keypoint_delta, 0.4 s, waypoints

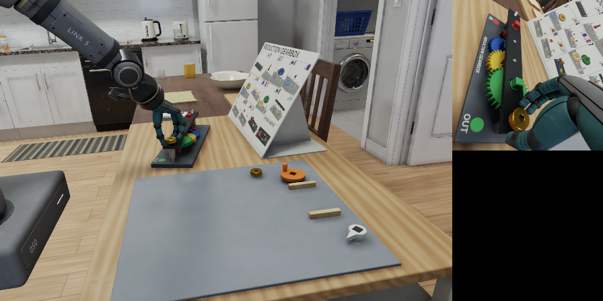R -156 284 775, 0 100 -1, 62 1 78, 35, tips 13 16 105, 20 63 105, 6 63 106. Base. Camera 363, -2 39 92, 100 4 0

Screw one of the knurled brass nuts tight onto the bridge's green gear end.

R501498501536500487464499520t500500500i500501500m500499500 B500500500
